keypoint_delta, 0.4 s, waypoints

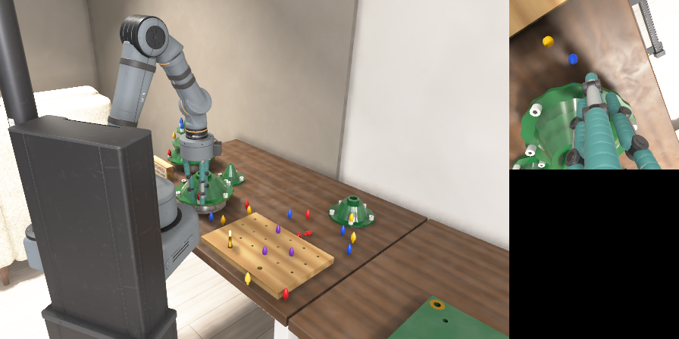R -162 588 1098, 0 100 0, -56 0 -83, 30. Base. Camera 664, 1 41 91, 100 -1 0

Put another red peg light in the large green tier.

R520460473498500500500500498 B500500500
